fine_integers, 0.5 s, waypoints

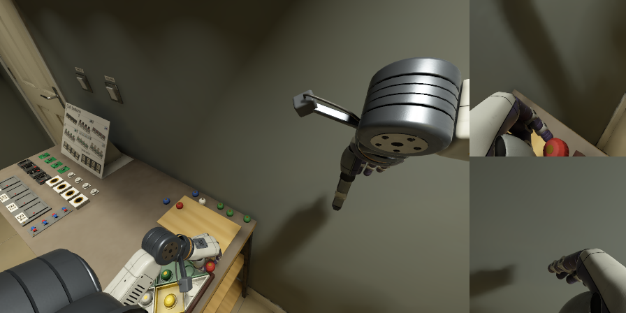R 469 5 467, 0 0 -100, 100 -9 0, 96, tips 15 -12 123, 21 106 124, 4 106 125, -13 107 122, -28 104 102. L 339 265 80, 0 0 -100, -88 47 0, 14, tips 16 -26 124, 15 -67 125, 6 -45 63, -10 -41 57, -21 -41 52. Base. Camera 124 44 751, 67 40 -62, 51 -86 0
46907,478,46693,-23136,-21208,21,9600,1494,-1203,12306,2111,10564,12424,395,10632,12533,-1255,10668,12163,-2815,10435,10223,33882,26496,8016,-16233,26895,-13,1438,1631,-2639,12409,1514,-6703,12535,644,-4451,6313,-968,-4139,5707,-2143,-4113,5151,0,0,0

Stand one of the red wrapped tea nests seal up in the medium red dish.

46922,522,46824,-23149,-21214,18,9600,1492,-1200,12307,2112,10562,12425,393,10631,12533,-1256,10666,12164,-2816,10434,10224,21191,28208,7016,-17900,25766,-82,0,1724,-4438,11906,1822,-4766,11937,646,-4474,6388,-1049,-4281,5726,-2102,-4094,5139,-51,6,0
